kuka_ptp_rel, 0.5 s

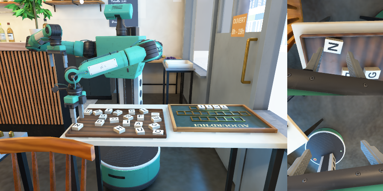R joints 108 70 -84 133 -69 102 -104, 387 -301 254, 0 0 -100, -18 -98 0, 110. L joints 95 9 -109 67 102 -75 -33, 690 9 56, 0 0 -100, -100 -2 0, 51. Torso joints 568. Base. Camera 1423 529 429, -92 -25 -30, -26 97 -1

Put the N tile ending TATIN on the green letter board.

R: PTP_REL {A1 0.00, A2 0.02, A3 0.01, A4 -0.06, A5 0.02, A6 0.03, A7 -0.07}
L: PTP_REL {A1 -0.57, A2 -1.53, A3 -0.12, A4 -2.26, A5 0.22, A6 0.05, A7 -0.68}
